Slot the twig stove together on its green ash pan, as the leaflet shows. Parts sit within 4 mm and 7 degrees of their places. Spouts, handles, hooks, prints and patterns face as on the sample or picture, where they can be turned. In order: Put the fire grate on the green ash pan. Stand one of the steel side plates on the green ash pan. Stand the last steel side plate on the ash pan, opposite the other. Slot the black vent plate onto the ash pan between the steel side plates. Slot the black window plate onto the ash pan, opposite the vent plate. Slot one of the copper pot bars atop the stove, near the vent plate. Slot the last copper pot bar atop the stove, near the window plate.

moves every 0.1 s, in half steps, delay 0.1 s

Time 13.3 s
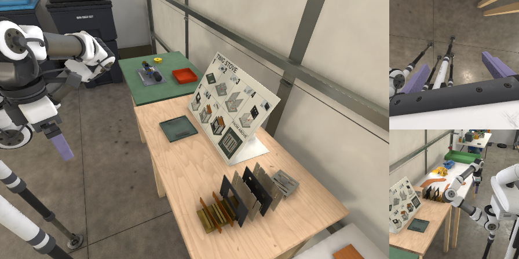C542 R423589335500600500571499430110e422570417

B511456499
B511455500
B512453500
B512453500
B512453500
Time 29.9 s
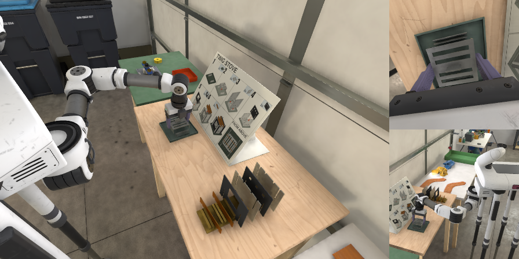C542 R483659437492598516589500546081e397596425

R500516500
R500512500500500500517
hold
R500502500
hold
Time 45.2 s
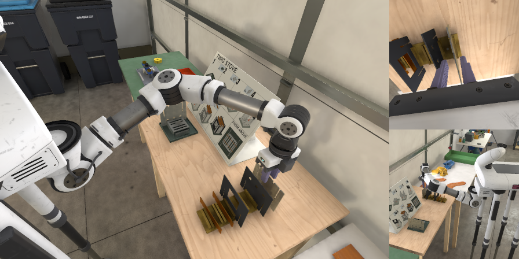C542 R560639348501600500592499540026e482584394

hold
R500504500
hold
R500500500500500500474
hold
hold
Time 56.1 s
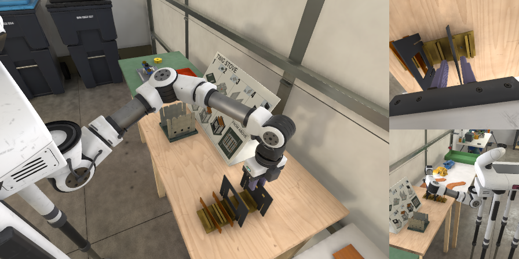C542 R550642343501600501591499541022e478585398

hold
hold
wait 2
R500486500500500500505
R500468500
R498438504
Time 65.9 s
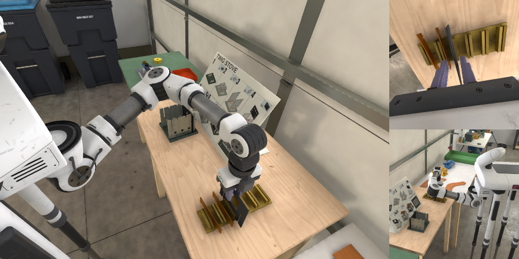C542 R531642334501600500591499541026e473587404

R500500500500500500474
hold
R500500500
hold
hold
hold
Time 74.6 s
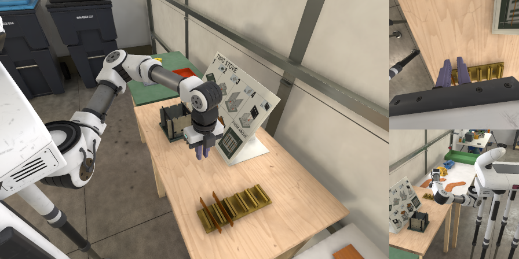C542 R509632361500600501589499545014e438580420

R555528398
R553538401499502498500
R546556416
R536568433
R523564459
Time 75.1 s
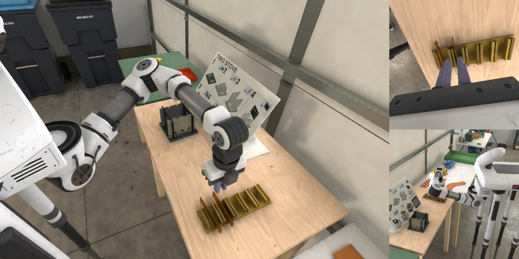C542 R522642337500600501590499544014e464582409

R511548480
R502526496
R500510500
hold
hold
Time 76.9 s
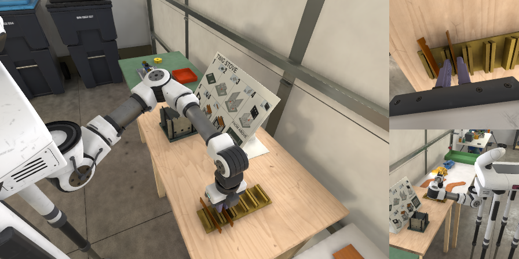C542 R524659333501600501590499544014e471590406

hold
hold
hold
hold
R500486500
R501468502
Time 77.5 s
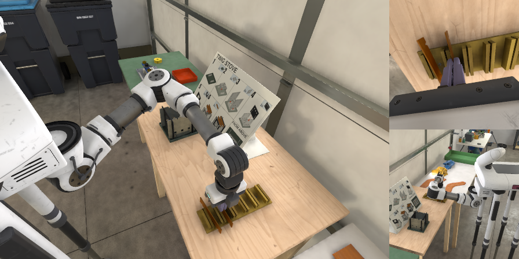C542 R524659333501600501590499544001e471590406

R499442506
R495422513
R488410531
R481412553
R474424574
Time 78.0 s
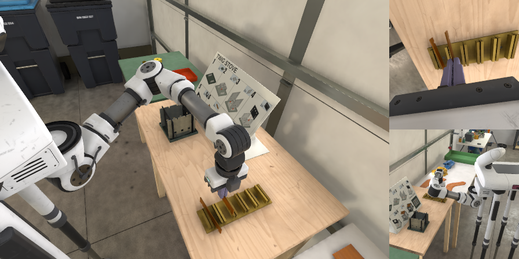C542 R523642337501600501590499544001e467583407

R469438588
R465454596
R464466601500498500500
R463476604
R462484605
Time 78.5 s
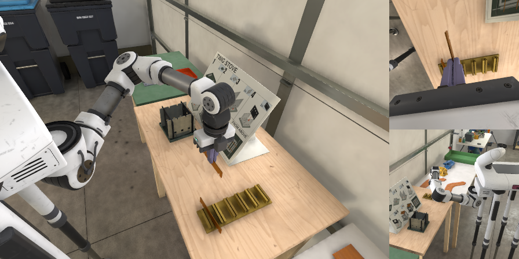C542 R515629361501600500589499545001e447580417

R462490605501500502500
R462492605
R463496607
R461498608
R461500608
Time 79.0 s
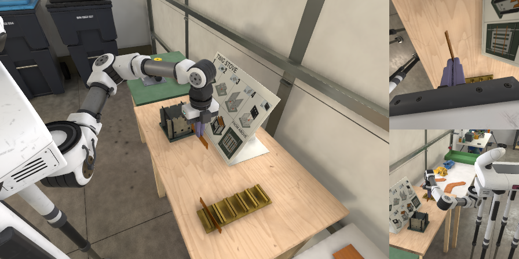C542 R505626388500600500589499545001e426585424

R462502605e431504502
R463502607e432488494
R463502607e439492494
R463502607
R462504605500498500500
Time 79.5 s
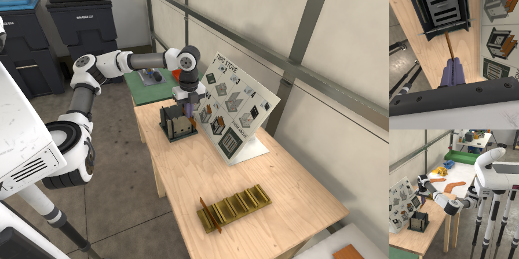C542 R496627415500600501589500545001e408586425

R464508601
R467510592
R475514569
R484514543e485496496
R493508522e492490496
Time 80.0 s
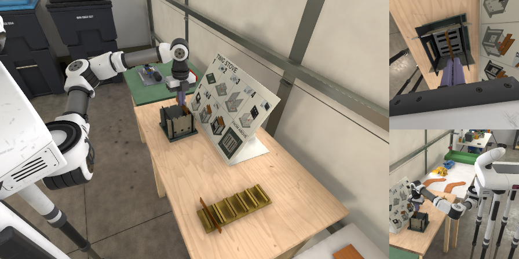C542 R488629437500600500589500546001e400590425

Re498490497
hold
hold
R502510499
R503520500502500499500
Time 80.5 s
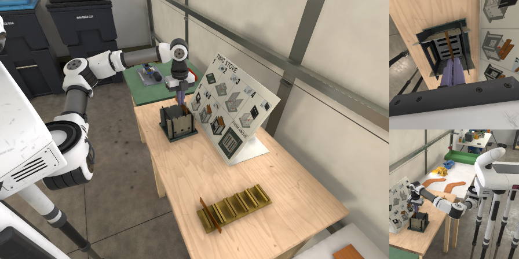C542 R487630439500600501589500546001e399589424

R503526500
R500522500
R499522498
R500520500
R501518502
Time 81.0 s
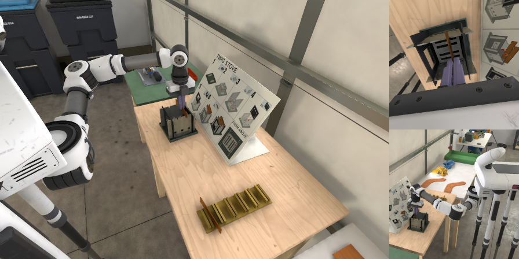C542 R487636439500600501589499546001e398591425

R500514500500500500513
R500508500
hold
hold
hold
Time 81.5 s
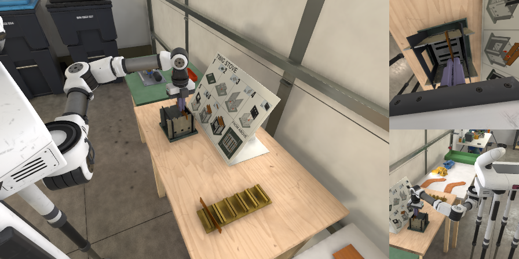C542 R488638439500600501589499546008e398593425

hold
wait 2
R500484500
R501466494
R508456463
R519460426
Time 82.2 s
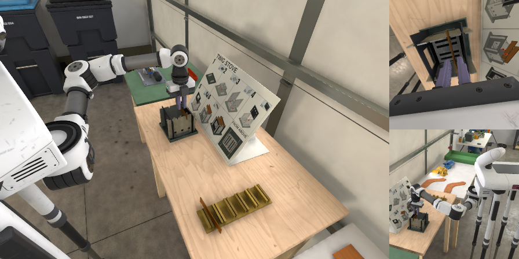C542 R488634438500600501589499546014e399591425

R526472398
R528482387
R527492383
R529494382498498501500
R529496382
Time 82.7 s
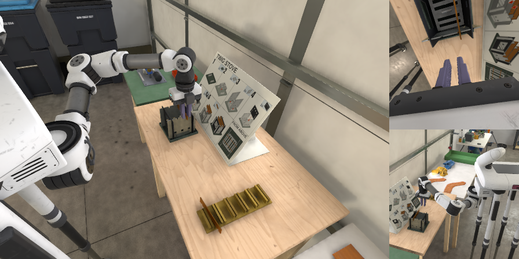C542 R494629412500600502589499546014e404585424

R529496382
R529498382
R529500382500498500500
R527502383e579490493
R529504384e590508495
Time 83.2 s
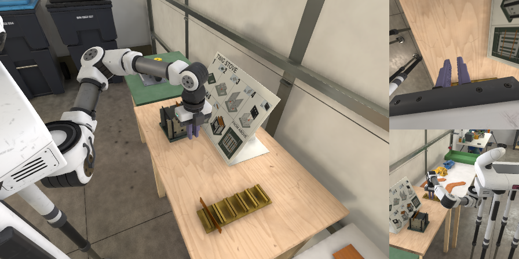C542 R501628382500600502588499547014e419578422

R529508384e594504488
R530512383497498500500e602508482
R527516383e606516477
R529524384e607512468
R528536390e599500457
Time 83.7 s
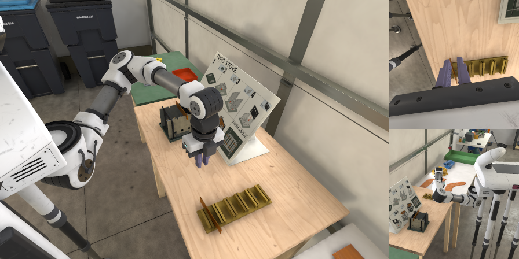C542 R508631352500600501588500548014e443580418

R527544396e599518457
R523562411500498500500e593548466
R518574428e579550469
R512568458
R503550480499500498500
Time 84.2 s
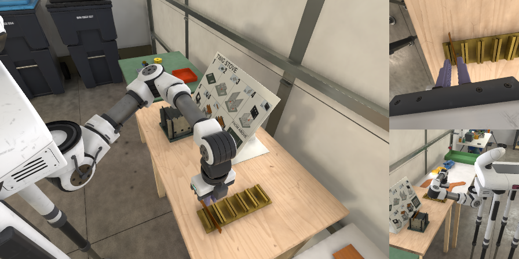C542 R514646329500600501587500549014e467586408

R499526496
R500510500
hold
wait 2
R501518502
R503534500
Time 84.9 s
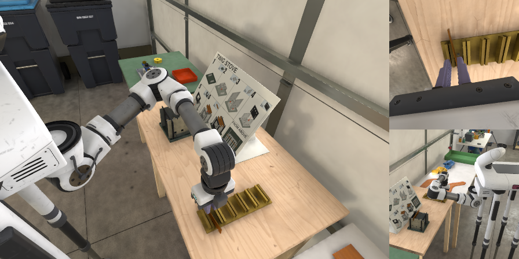C542 R514650328500600501587499549014e470589407

R503538500
R501530502
R500522500
R500516500
hold
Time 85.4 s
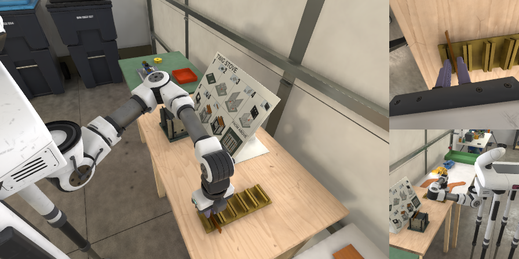C542 R514658328500600501587499549014e471592408

hold
hold
R500500500499498498486
hold
R500500500500500500500
hold
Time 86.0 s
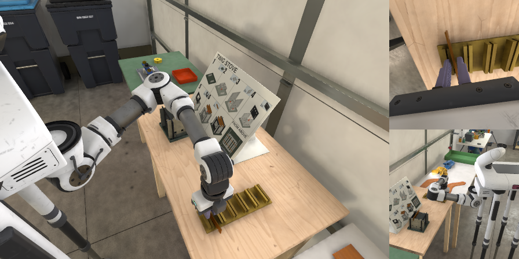C542 R514659328501600500587499549014e471593408

hold
hold
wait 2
R500486500
R500470500
R499442506
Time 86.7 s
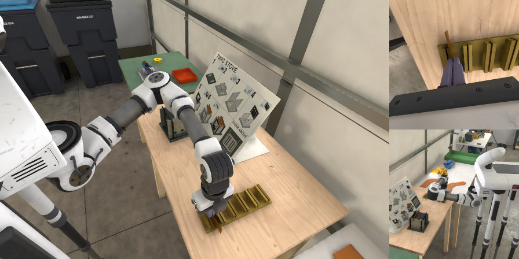C542 R514657328501600500587499549001e471593408

R495422513
R487410534
R481412553
R474424574500502500500
R471440587
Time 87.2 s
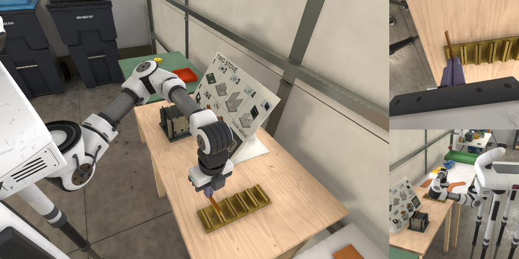C542 R511637336501600500587499549001e463585411

R466456597
R465466603
R463476604501502502500
R463482604
R463488607e397502521
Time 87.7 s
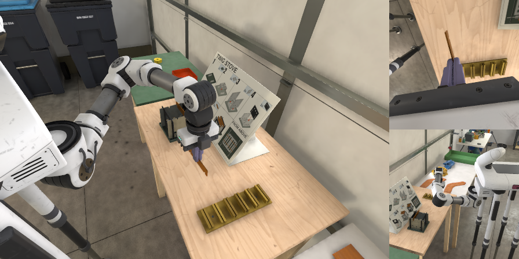C542 R503628361501600500588500548001e440586422

R464492609e396498515
R463496607e401500509
R463500607500502500500e402494500
R463500607e409496496
R463500607e422508497
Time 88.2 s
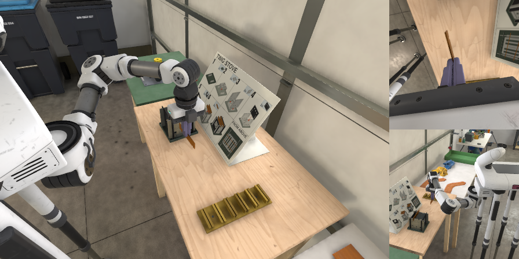C542 R494627388500600500588500547001e415586425

R465502606e431502492
R465504606e434490486
R463502607503502500500e442496487
R463502607e453510492
R465506603500502500500
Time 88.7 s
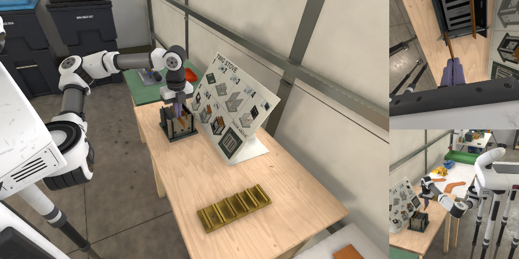C542 R485627415500600501589499546001e397586423

R468512594e470504492
R476514571e478486489
R485512545e486484490
R494508519e495494496
R497504507
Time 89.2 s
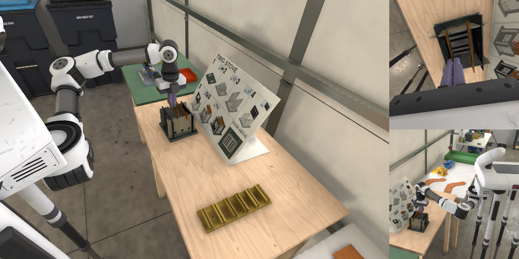C542 R478630434500600500589500546001e390587421

hold
hold
hold
R503510500
R503518500
R503524500
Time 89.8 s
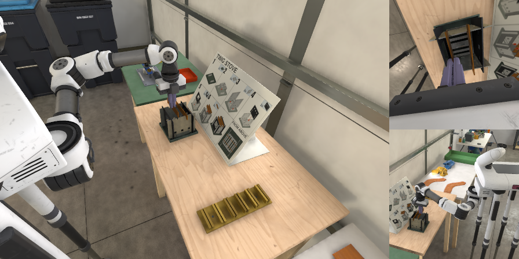C542 R478631434500600501589500546001e389587421

R500522500
R500520500
R500520500
R500518500
R500514500500500500513
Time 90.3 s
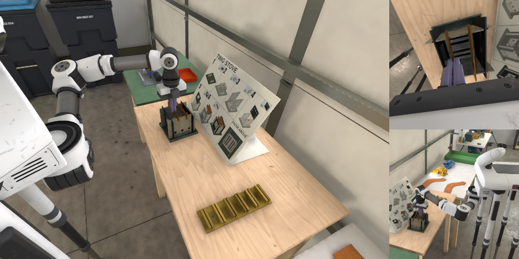C542 R479637434500600501589500546001e389590422

R500508500
hold
hold
hold
hold
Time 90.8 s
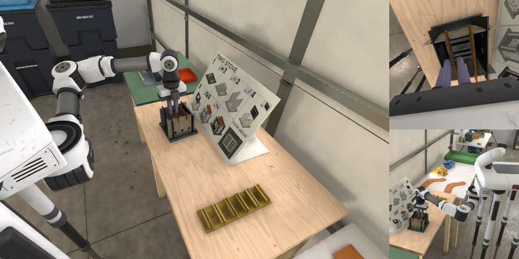C542 R479638434500600501589500546014e389591422

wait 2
R500484500
R500464500
R499432498
R497410495500500500540
R486398488500500500540
R478404479500500500540
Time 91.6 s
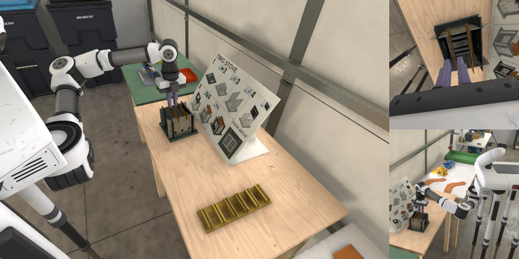C542 R478626434500600501589499546014e390585421

R474428474500500500540
R479458478500500500540
R486484488498500501540
R495494496498500501540
R500500500500500500540
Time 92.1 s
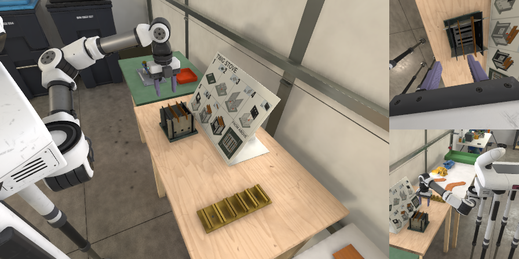C542 R474611429501600501589499546054e387578417

R500500500500500500540
R500502500500500500540
R500500500500500500530
hold
hold
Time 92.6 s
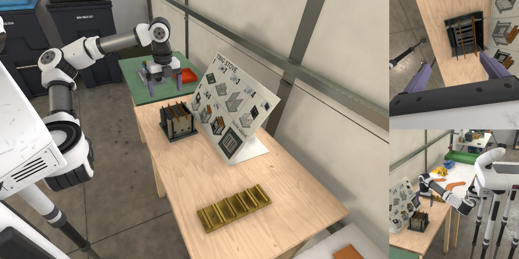C542 R473611429500600500589499546108e387578417

hold
hold
hold
hold
hold
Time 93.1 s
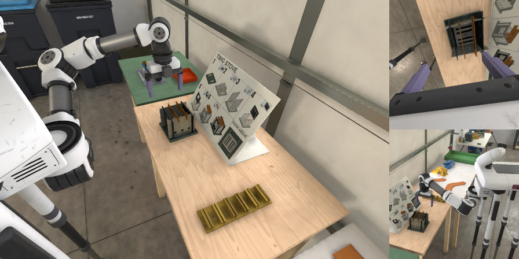C542 R473611429500600500589499546110e387578417

hold
hold
hold
hold
hold
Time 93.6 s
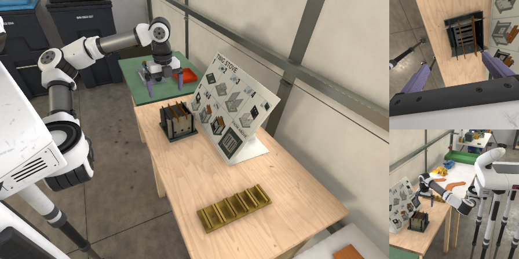C542 R473611429500600500589499546110e387578417

done
